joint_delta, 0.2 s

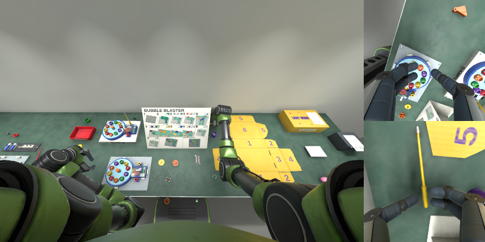R joints 4 20 80 10 -61 165, 658 -244 768, 0 0 -100, -99 -16 0, 19, tips 0 -19 129, 12 17 131, -12 17 131. L joints 58 -6 138 24 -98 153, 296 481 914, 0 0 -100, 94 34 0, 25, tips 0 22 146, 12 -21 147, -12 -21 147. Torso joints 569. Base. Head 0 54. Camera 106 0 1565, 58 0 -81, 0 -100 0

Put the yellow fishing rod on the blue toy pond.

R500498473502530494501t500501499i500500500m500500499 Lt500500500i500500500m500500500 B500500500
